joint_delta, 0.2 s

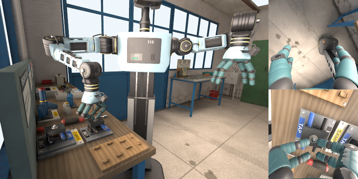R joints 83 61 -108 122 74 -72 96, 378 -218 59, 0 0 -100, 84 -54 0, 13, tips 19 -15 109, 19 15 109, -19 14 109, -19 -14 108. L joints 2 98 7 123 102 -94 124, 365 360 253, 0 0 -100, 0 -100 0, 112, tips 19 66 131, 19 -66 131, -19 -66 131, -19 66 131. Torso joints 779. Base. Camera 922 -12 327, -97 -4 -22, -5 100 3

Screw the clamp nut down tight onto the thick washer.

R523487480473516512069500t500500500i500500500m500501500r500499501 B500500500
